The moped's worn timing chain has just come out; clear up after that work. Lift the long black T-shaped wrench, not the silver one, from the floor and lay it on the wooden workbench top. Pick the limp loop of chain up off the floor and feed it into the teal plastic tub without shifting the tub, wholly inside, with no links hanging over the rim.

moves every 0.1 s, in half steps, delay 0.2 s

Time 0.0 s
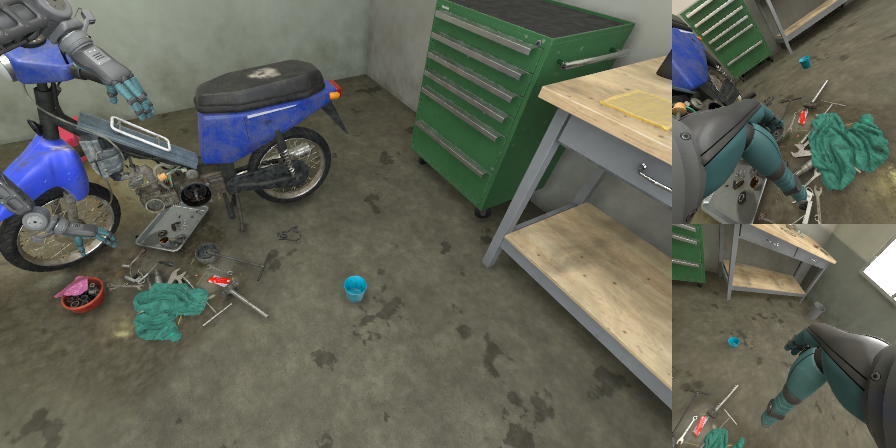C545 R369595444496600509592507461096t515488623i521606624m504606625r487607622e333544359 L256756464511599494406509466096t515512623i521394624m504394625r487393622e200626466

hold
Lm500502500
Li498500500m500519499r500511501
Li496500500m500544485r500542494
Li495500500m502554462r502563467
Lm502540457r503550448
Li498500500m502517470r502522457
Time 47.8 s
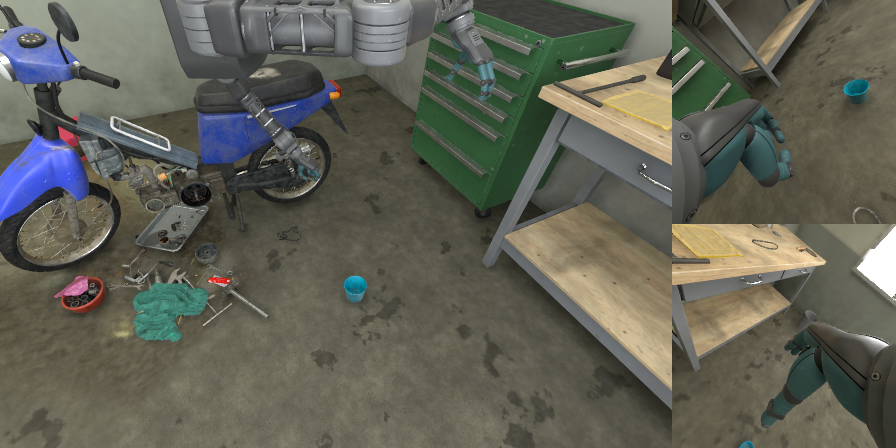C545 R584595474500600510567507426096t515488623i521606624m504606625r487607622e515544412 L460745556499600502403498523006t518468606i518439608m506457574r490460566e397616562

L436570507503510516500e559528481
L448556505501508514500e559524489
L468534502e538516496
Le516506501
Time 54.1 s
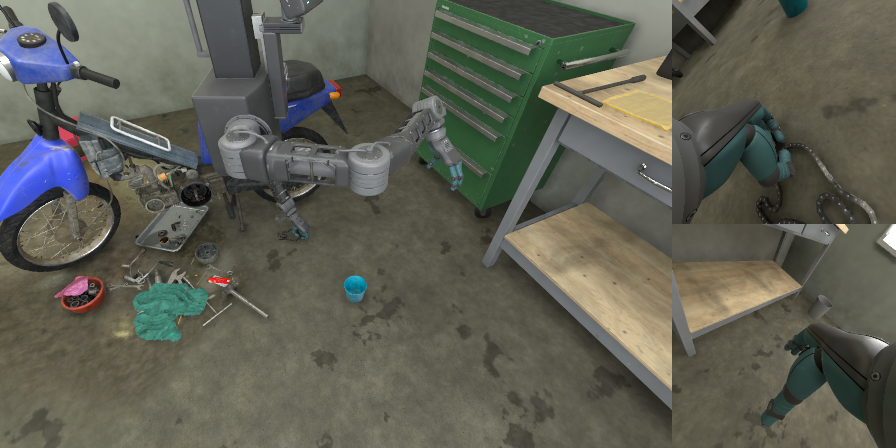C545 R584669474500600510567507426096t515488623i521606624m504606625r487607622e515619412 L444840556485599506408484537006t518468606i518439608m506457574r490460566e422701558

L504504500
L502504500
L500500500i499499500
hold
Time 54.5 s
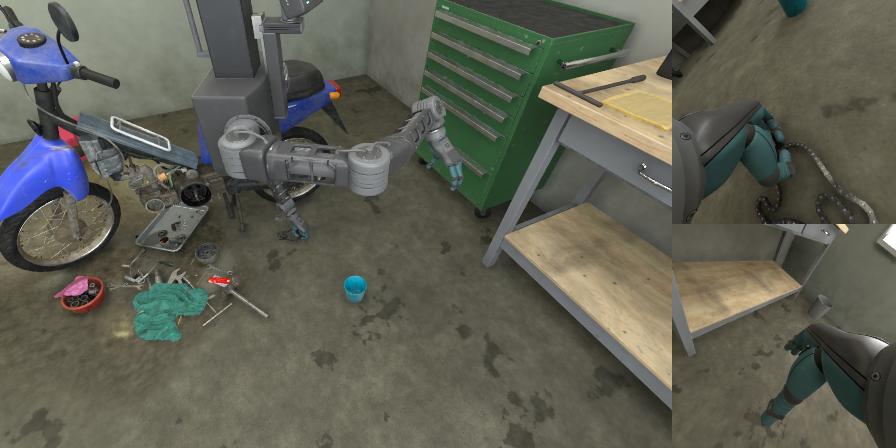C545 R584669474500599510567507426096t515488623i521606624m504606625r487607622e515619412 L445841556485599506408484537005t518468606i519439607m506457574r490460566e424701558

hold
hold
hold
Li500500501
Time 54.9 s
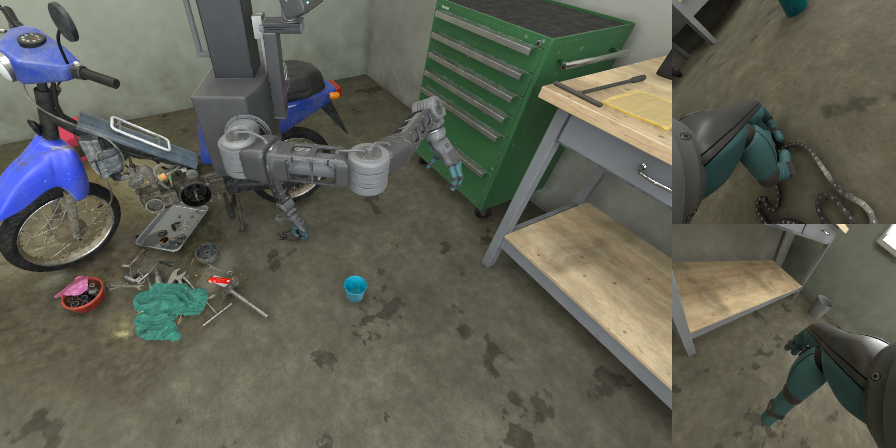C545 R584669474500599510567507426096t515488623i521606624m504606625r487607622e515619412 L444841556485599506408484537006t518468606i518438607m506457574r490460566e424701558

L502502500
hold
L500504500
Li499498501
hold
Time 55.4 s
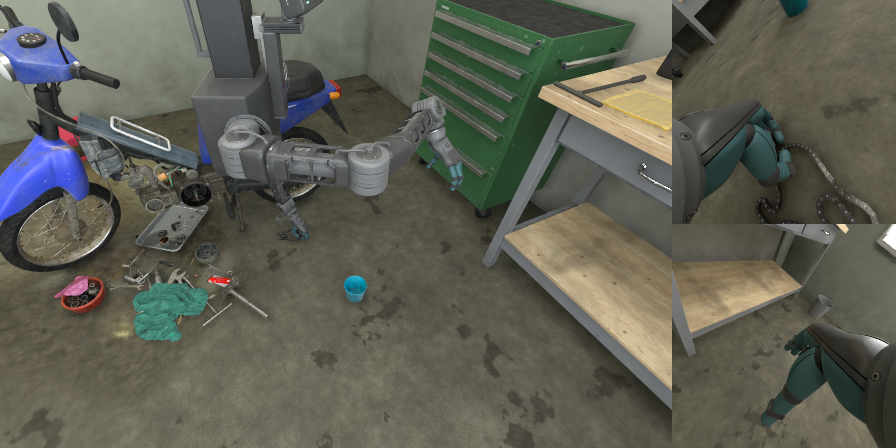C545 R584669474500599510567507426096t515488623i521606624m504606625r487607622e515619412 L445841556486599506408485537005t518468606i518440607m506457574r490460566e425701558

Li499497502
Li499497503
Li499497503
Lt500495500i500503502
hold
Li500504501
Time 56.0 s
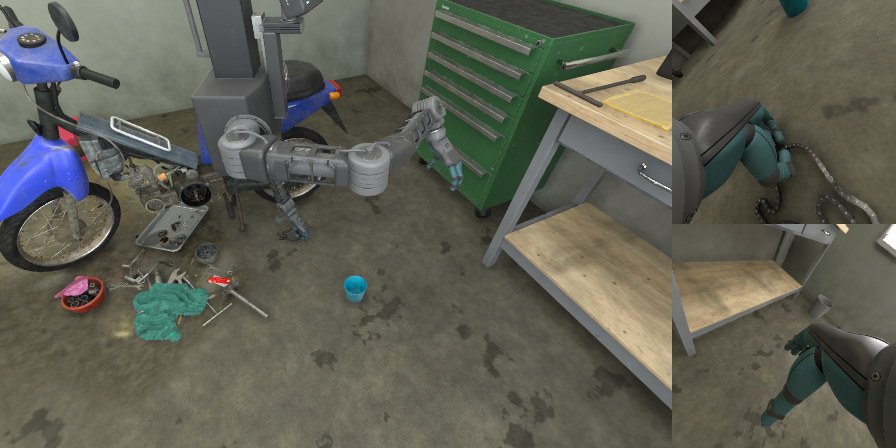C545 R584670474500599510567507426096t515488623i521606624m504606625r487607622e515619412 L445841556486599505408485537004t518467606i518441607m506457574r490460566e426701558

Lt500502500i501504501
Li501504501
Li500504501
L490502502t500500499i499500500
